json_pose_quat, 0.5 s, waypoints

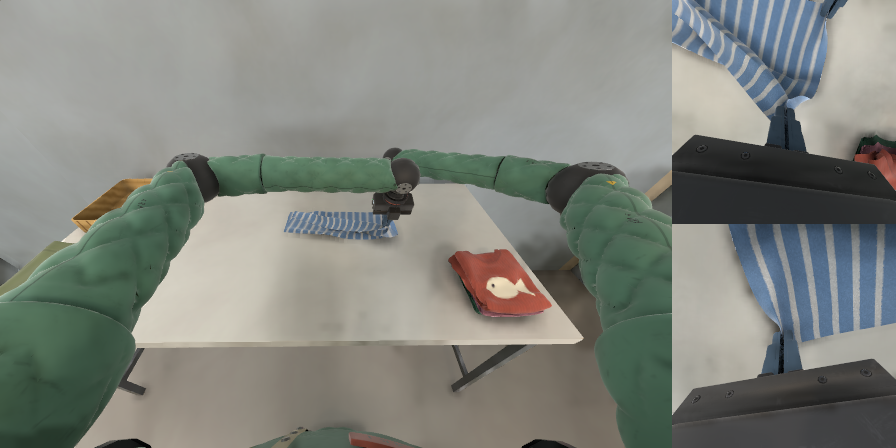R 885 -214 836, -18 1 -98, 4 100 1, 3. L 695 -166 937, 25 0 -97, 0 -100 0, 2. Base. Head 0 42. Camera 151 -4 1431, 73 0 -68, 0 -100 0
{"right": {"position": [0.885, -0.214, 0.836], "rotation": [0.088, -0.019, -0.996, -0.005], "gripper": 0.003}, "left": {"position": [0.695, -0.166, 0.937], "rotation": [0.001, -0.992, 0.003, -0.126], "gripper": 0.002}, "base": [0.000, 0.000, 0.000], "head": [0.001, 0.734]}

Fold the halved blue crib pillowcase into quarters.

{"right": {"position": [0.885, -0.204, 0.925], "rotation": [0.087, -0.010, -0.996, -0.003], "gripper": 0.005}, "left": {"position": [0.651, -0.161, 0.978], "rotation": [0.001, -0.990, 0.003, -0.141], "gripper": 0.000}}
